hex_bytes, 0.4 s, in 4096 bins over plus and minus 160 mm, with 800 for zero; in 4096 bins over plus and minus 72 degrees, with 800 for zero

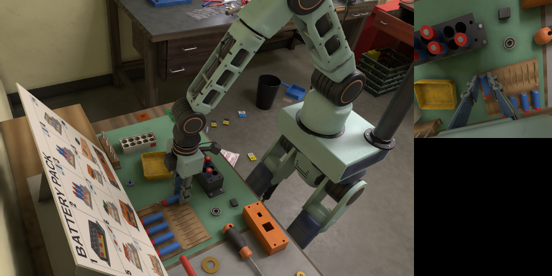R 8 765 606, -1 100 0, 51 0 -86, 23. Base. Camera 795, 7 67 74, 99 -11 0

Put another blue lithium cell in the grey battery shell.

7FD8017DA800801809C46800800800
